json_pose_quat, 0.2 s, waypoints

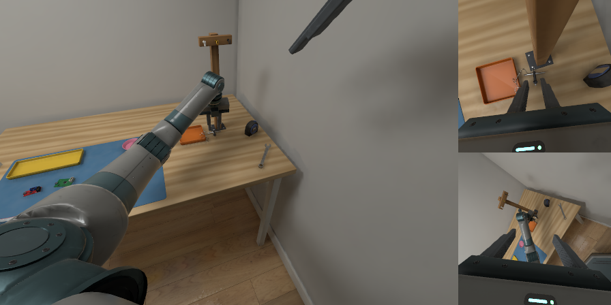R 516 158 541, 47 50 -73, -24 -72 -65, 100. L 778 490 59, 24 19 -95, 64 -77 1, 32. Camera 130 43 582, 66 37 -66, 49 -87 0
{"right": {"position": [0.516, 0.158, 0.541], "rotation": [0.318, -0.908, 0.199, -0.186], "gripper": 0.100}, "left": {"position": [0.778, 0.490, 0.059], "rotation": [0.050, -0.929, -0.334, -0.148], "gripper": 0.032}}

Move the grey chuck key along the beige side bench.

{"right": {"position": [0.515, 0.157, 0.541]}, "left": {"position": [0.778, 0.490, 0.056], "rotation": [0.053, -0.930, -0.331, -0.148]}}
